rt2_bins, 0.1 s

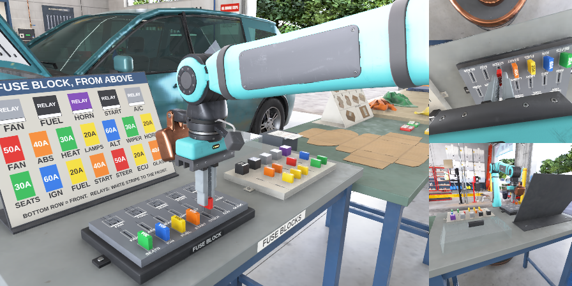R 446 -102 73, 0 0 -100, 18 98 0, 8. Camera 123 389 354, 51 -81 -28, -85 -53 1

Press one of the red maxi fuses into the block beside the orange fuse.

0 128 128 128 128 128 128 255
